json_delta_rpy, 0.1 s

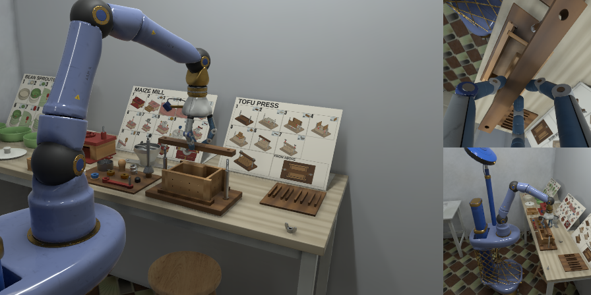R 491 -67 1030, 0 -1 -100, 99 11 0, 31, tips 0 -28 146, 17 13 144, -17 13 144. Base. Camera -423 -722 1363, 81 50 -29, 53 -84 4

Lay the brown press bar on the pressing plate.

{"arm": {"position": {"x": -0.1, "y": 0.1, "z": -1.2}, "grip": 0.12}}
